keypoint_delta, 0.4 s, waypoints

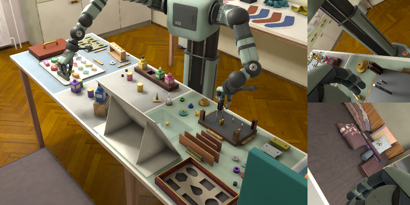R -414 780 1414, 0 100 -1, -63 -1 -78, 0, tips 13 35 105, 20 46 106, 5 44 106, -8 33 56. L 314 817 1213, 1 100 0, 26 0 -97, 36, tips 13 -15 104, 20 -63 105, 5 -64 105, -8 -34 55. Base. Camera 942, 0 56 83, 100 0 0

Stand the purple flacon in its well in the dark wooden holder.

R502512523509500507490500495t500488500i501513500m500514500r500501499 L500500500t500500500i500500500m500500499r500500499 B500500500
